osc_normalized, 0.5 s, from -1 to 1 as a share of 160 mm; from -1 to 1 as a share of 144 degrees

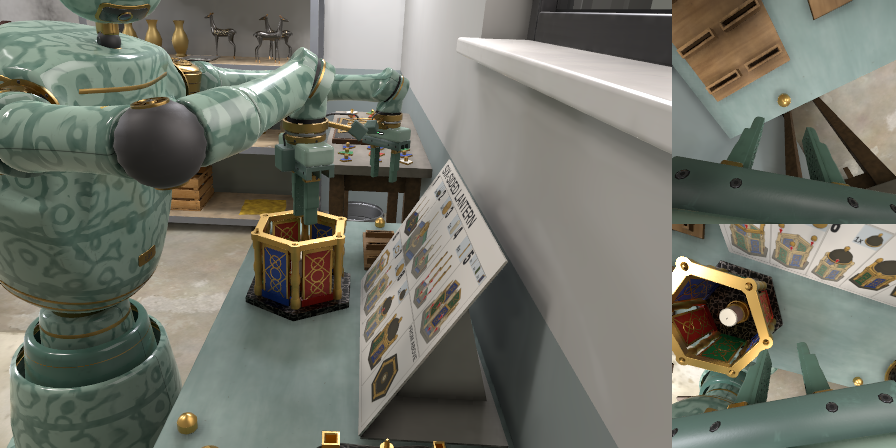R 496 -57 208, 0 1 -100, 64 -77 -1, 32. L 563 420 140, -1 1 -100, -86 51 1, 46. Base. Camera 709 -823 516, -19 91 -38, 98 22 3

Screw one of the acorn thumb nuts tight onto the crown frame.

[-0.115, -0.603, 0.242, -0.001, -0.001, 0.003, 0.42, -0.006, 0.003, -0.470, 0.000, -0.001, 0.081, 0.16, 0.000, 0.000, 0.000]
